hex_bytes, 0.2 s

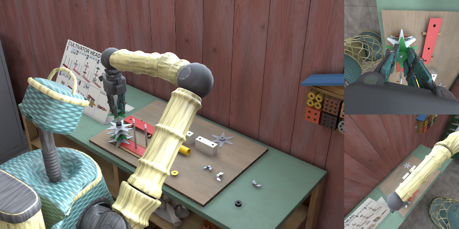R -257 1015 1636, 0 100 0, 84 0 54, 21. Camera 1194, -2 54 84, 100 3 0

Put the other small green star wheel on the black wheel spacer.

8007FF840800800800E10
